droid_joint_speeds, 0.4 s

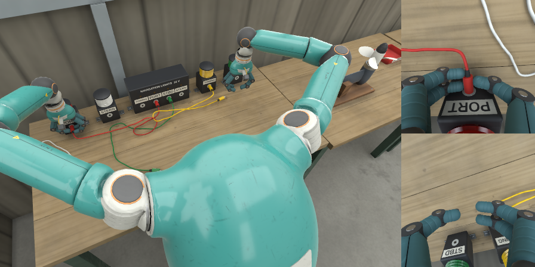R joints 95 86 -62 111 99 -90 -26, 469 -301 920, -1 1 -100, 26 97 1, 22, tips 0 -20 130, 12 19 131, -12 19 131. L joints 118 77 -110 82 -71 66 107, 576 376 851, 5 -1 -100, 12 99 -1, 12, tips 0 16 129, 12 -13 130, -12 -13 131. Torso joints 404. Base. Camera -176 189 1614, 55 -28 -79, -42 -91 2

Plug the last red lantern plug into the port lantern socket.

[0.04, -0.23, -0.15, -0.21, -0.11, 0.07, 1.64, 0.82, 0.000, 0.000, 0.000, 0.000, 0.000, 0.000, 0.000, 0.000, 0.000, 0.17, 0.21, 0.00, 0.27, -0.04, 0.13, 0.10, 0.82, 0.000, 0.009, 0.000, 0.000, -0.014, 0.000, 0.000, -0.011, -0.001, 0.005, 0.000, 0.000, 0.000]
